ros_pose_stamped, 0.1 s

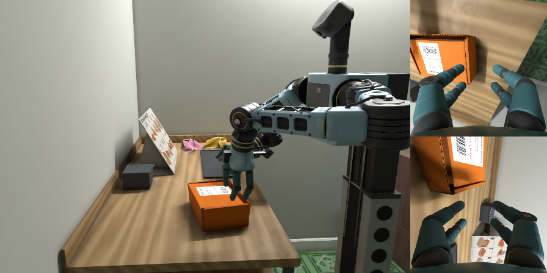R 438 -57 125, 88 18 -45, 44 10 90, 46, tips 19 -31 131, 19 31 131, -19 30 131, -19 -31 131. L 434 260 153, 8 -24 -97, -19 95 -26, 48, tips 19 32 131, 19 -32 131, -19 -31 131, -19 31 131. Base. Camera 547 1083 490, -3 -98 -22, -100 3 -1
right_pose: {position: {x: 0.4381, y: -0.0571, z: 0.1252}, orientation: {x: 0.535, y: 0.661, z: 0.407, w: 0.334}}
right_gripper: {position: 0.0457}
right_thumb: {thumb_x: 0.0189, thumb_y: -0.0312, thumb_z: 0.1312}
right_index: {index_x: 0.0186, index_y: 0.0307, index_z: 0.1307}
right_middle: {middle_x: -0.0186, middle_y: 0.0305, middle_z: 0.1314}
right_ring: {ring_x: -0.0186, ring_y: -0.0312, ring_z: 0.1314}
left_pose: {position: {x: 0.4343, y: 0.2597, z: 0.1531}, orientation: {x: -0.101, y: 0.986, z: -0.126, w: 0.030}}
left_gripper: {position: 0.0475}
left_thumb: {thumb_x: 0.0185, thumb_y: 0.0318, thumb_z: 0.1310}
left_index: {index_x: 0.0186, index_y: -0.0319, index_z: 0.1308}
left_middle: {middle_x: -0.0186, middle_y: -0.0314, middle_z: 0.1313}
left_ring: {ring_x: -0.0186, ring_y: 0.0312, ring_z: 0.1309}
base: {forward: 0.0000, left: 0.0000, turn_left: 0.000}

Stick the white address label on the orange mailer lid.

right_pose: {position: {x: 0.4855, y: -0.1092, z: 0.1307}, orientation: {x: 0.531, y: 0.656, z: 0.415, w: 0.339}}
right_gripper: {position: 0.0463}
right_thumb: {thumb_x: 0.0189, thumb_y: -0.0312, thumb_z: 0.1311}
right_index: {index_x: 0.0186, index_y: 0.0306, index_z: 0.1309}
right_middle: {middle_x: -0.0186, middle_y: 0.0304, middle_z: 0.1311}
right_ring: {ring_x: -0.0186, ring_y: -0.0315, ring_z: 0.1313}
left_pose: {position: {x: 0.4331, y: 0.2669, z: 0.1541}, orientation: {x: -0.101, y: 0.986, z: -0.126, w: 0.029}}
left_gripper: {position: 0.0473}
left_thumb: {thumb_x: 0.0185, thumb_y: 0.0321, thumb_z: 0.1310}
left_index: {index_x: 0.0186, index_y: -0.0318, index_z: 0.1308}
left_middle: {middle_x: -0.0186, middle_y: -0.0318, middle_z: 0.1314}
left_ring: {ring_x: -0.0186, ring_y: 0.0309, ring_z: 0.1309}
base: {forward: 0.0000, left: 0.0001, turn_left: 0.000}
